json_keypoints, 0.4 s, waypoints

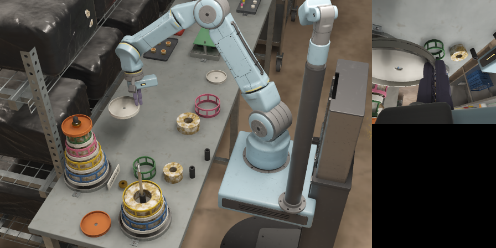R 537 -2 197, -16 26 -95, -85 -52 0, 2. Base. Camera -85 1289 1382, 24 -70 -68, -95 -30 -3
{"arm": {"points": [556.5, -33.2, 311.5, 546.9, 3.4, 197.1, 527.8, -8.2, 197.1]}, "base": [0.0, 0.0, 0.000]}

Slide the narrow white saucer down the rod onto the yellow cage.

{"arm": {"points": [502.7, 94.5, 376.6, 480.5, 125.3, 262.3, 467.8, 109.8, 262.3]}}
